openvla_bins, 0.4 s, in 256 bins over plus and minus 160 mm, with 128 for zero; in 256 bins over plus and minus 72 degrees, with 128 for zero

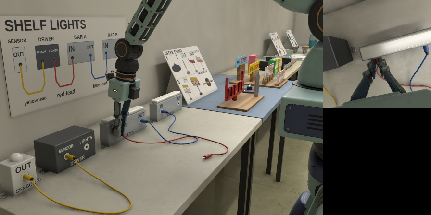R -144 77 1078, -15 93 34, 51 -22 83, 11. Base. Camera 1200, 0 -96 -27

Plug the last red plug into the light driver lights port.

128 128 129 128 128 128 52 128 128 128
